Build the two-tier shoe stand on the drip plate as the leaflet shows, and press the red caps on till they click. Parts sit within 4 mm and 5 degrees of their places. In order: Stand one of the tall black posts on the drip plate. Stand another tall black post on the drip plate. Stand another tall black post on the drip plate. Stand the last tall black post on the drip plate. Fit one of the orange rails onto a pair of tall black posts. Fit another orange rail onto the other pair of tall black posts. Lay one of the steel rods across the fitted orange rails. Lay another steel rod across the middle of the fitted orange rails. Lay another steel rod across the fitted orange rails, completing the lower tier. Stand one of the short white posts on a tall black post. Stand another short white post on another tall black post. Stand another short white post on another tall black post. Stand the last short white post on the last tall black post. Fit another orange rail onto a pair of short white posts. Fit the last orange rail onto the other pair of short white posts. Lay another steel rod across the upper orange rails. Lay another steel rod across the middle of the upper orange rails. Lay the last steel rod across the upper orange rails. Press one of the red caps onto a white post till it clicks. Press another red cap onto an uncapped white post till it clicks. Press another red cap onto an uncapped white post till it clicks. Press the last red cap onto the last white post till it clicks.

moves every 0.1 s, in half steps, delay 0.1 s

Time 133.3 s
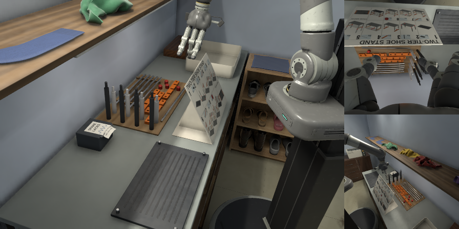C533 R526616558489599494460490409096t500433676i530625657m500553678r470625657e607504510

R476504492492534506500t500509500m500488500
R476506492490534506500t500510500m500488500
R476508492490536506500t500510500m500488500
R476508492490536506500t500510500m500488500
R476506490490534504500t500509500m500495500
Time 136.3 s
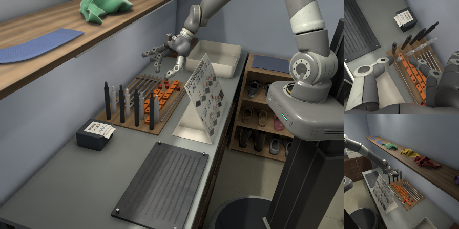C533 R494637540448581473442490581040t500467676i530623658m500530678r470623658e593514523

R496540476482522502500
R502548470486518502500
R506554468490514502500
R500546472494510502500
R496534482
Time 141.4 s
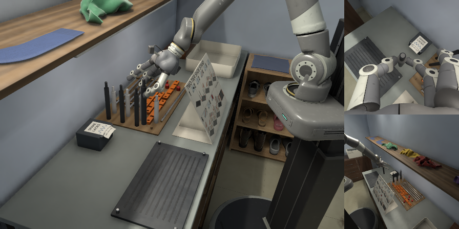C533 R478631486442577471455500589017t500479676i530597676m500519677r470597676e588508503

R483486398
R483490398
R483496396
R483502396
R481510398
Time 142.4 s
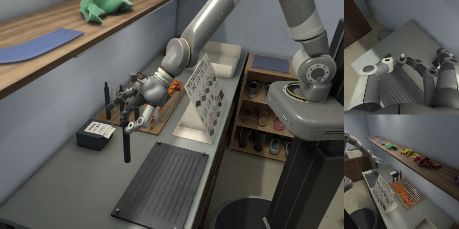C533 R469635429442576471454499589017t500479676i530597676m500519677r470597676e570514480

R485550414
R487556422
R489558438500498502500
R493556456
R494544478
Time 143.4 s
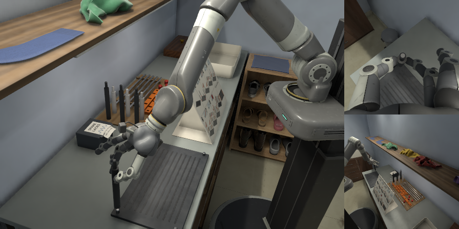C533 R465657406442576471454499589017t500479676i530597676m500519677r470597676e549533477

hold
R500508502500502500500
R498516502
R498520500
R500520500
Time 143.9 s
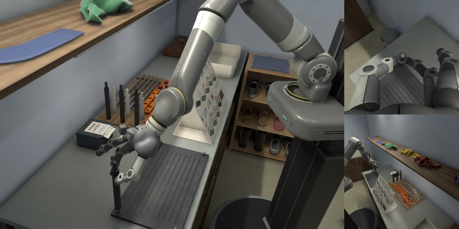C533 R465660406442576471454499589017t500479676i530597676m500519677r470597676e548535478

hold
R500502502
hold
hold
R500510500
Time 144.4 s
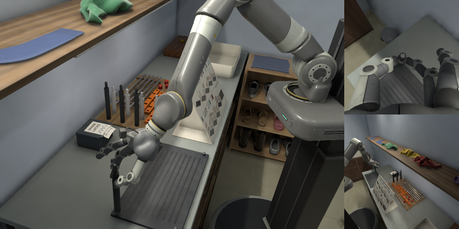C533 R465662406442576471454499589017t500479676i530597676m500519677r470597676e547536479

R500518500
R500514500
hold
hold
hold
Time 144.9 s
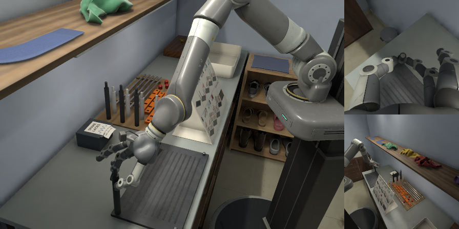C533 R465664406442576471454499589017t500479676i530597676m500519677r470597676e545538479

Rt500505498i500499500m500492498r500499500
R502498500t500502499m500497499
Rt500499500i500501500m500501500r500501500
R504496502t500498500i500501500m500502500r500501500
R510486506t500496500m500503500
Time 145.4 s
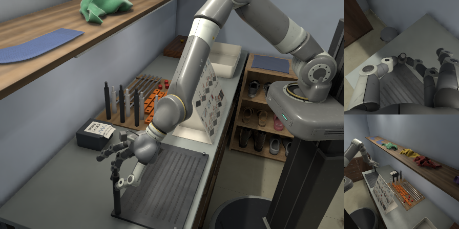C533 R465664406442576471454499589020t500477676i530598676m500521678r470598676e545538479

R518476510t500495500m500504500
R526466514t500492500i500513492m500508500r500513492
R532460520t500493500i500520487r500520487
R534456534i500520487r500520487
R533458548498500500500i500515489r500515489
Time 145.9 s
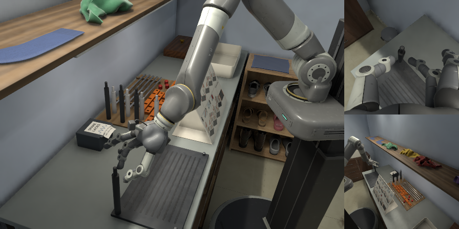C533 R473654412442576471454499589036t500469676i530614665m500529678r470614665e554528483

R529464572i500509493m500501500r500509493
R523470590498500502500i500506495r500506495
R519476598498500502500
R513482602498500502500i500502498r500502498
R509488604496500502500
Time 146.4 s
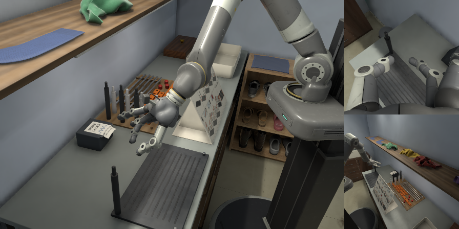C533 R479646435440574470455499589038t500468676i530624658m500530678r470624658e566520502

R509492606496500502500
R507494606498500504500
R507496604498500504500
R505496602
R505496604496500502500
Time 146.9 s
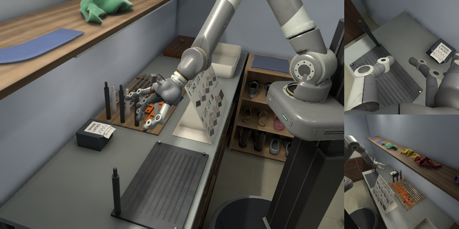C533 R481645464438572469455500589038t500468676i530624657m500530678r470624657e578523526

R505498606496500504500
R505500606498500504500
R505500604498500504500
R505500602496500504500
R505500606
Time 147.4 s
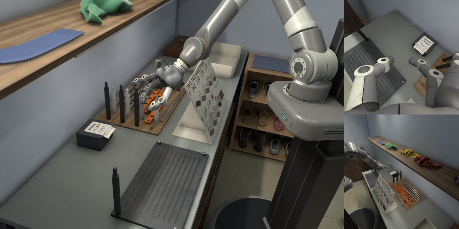C533 R482644493436569467455501589038t500468676i530624657m500530678r470624657e594531547

R505502606498500504500
R505502604498500504500
R507504604498500504500
R507508604498502504500
R505512600498502506500
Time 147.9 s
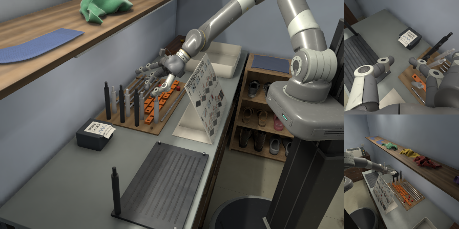C533 R484645522433566465455501589038t500468676i530624657m500530678r470624657e609542560

R499518588498500506500
R495524572498500504500
R487530550498502504500
R482534530500502504500
R480530512
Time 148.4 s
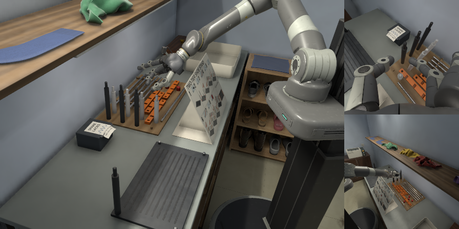C533 R482652539430562464455501589038t500468676i530624657m500530678r470624657e613556568

R478524500500502502500
R484516494
R492508496
hold
hold
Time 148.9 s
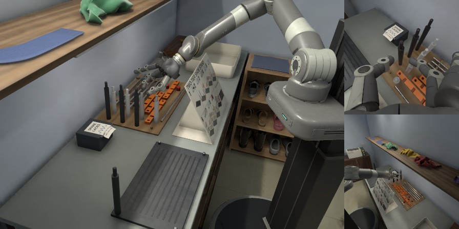C533 R478656539429561465456500590038t500468676i530624657m500530678r470624657e610559569

hold
R484514492
R468528484
R460536480502498500500
R464532480
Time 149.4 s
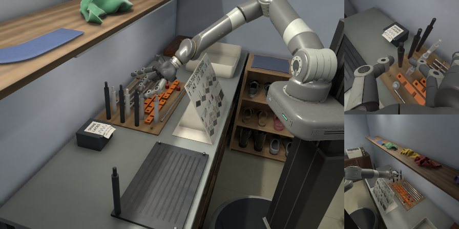C533 R472661536430562465455500589038t500468676i530624657m500530678r470624657e603563569

R470526482
R476520488
R488512494
R496502498
R500498500
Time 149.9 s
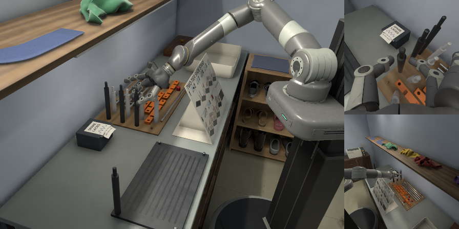C533 R467665533430562465455500589038t500468676i530624657m500530678r470624657e597567569

hold
Rt500504500m500496500
Rt500512500m500489500
Rm500489500
Rt500508500m500493500
Rt500503499i500498502m500495499r500498502
